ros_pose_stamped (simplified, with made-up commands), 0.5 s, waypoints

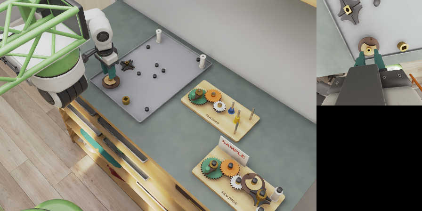R 605 182 891, 0 -1 -100, -4 -100 1, 29. Base. Camera 87 -632 1916, 42 43 -80, 70 -71 -2
pose: {position: {x: 0.6047, y: 0.1822, z: 0.8906}, orientation: {x: 1.000, y: -0.021, z: -0.001, w: 0.003}}
gripper: {position: 0.0290}
base: {forward: 0.0000, left: 0.0000, turn_left: 0.000}

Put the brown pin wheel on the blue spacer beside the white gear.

pose: {position: {x: 0.6046, y: 0.1839, z: 0.8620}, orientation: {x: 1.000, y: -0.021, z: -0.002, w: 0.001}}
base: {forward: 0.0001, left: 0.0000, turn_left: 0.000}
